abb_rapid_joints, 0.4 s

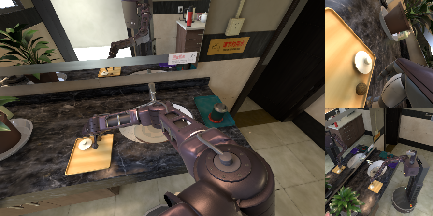R joints 61 25 -82 77 32 -49 23, 611 -61 56, 22 -26 -94, 79 61 2, 25, tips 13 14 104, 13 65 105, 5 37 62, -8 34 55, -18 33 50. Torso joints 719. Base. Head -44 46. Camera 109 -58 637, 49 -48 -72, -70 -71 0
MoveAbsJ [60.6,25.4,-82.2,77.2,31.5,-49.1,23.4], vmax, fine, tool0;
g_MoveTo 24.5;
Set_thumb [12.9,13.7,104.2];
Set_index [12.9,65.2,105.3];
Set_middle [5.3,36.5,62.3];
Set_ring [-8.2,33.9,55.3];
Set_little [-18.1,33.1,50.2];
Set_torso [719.3];
Set_base [0.0,0.0,0.0];
Set_head [-44.5,46.3];

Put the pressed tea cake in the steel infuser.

MoveAbsJ [59.2,24.2,-82.3,74.2,30.5,-46.8,23.1], vmax, fine, tool0;
g_MoveTo 24.7;
Set_thumb [13.0,13.5,104.2];
Set_middle [5.5,36.6,62.9];
Set_ring [-8.2,33.2,55.2];
Set_little [-17.8,33.3,49.9];
Set_base [0.1,0.0,0.0];
Set_head [-44.4,46.3];
